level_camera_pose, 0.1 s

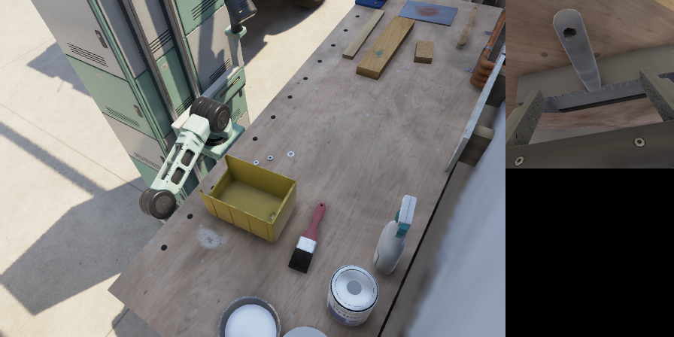R -138 1498 647, 56 83 3, -6 0 100, 103. Camera 1824, -9 80 60, 99 11 0
R465875412556583503494500600103

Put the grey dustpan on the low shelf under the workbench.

R459864411556583504494500600110
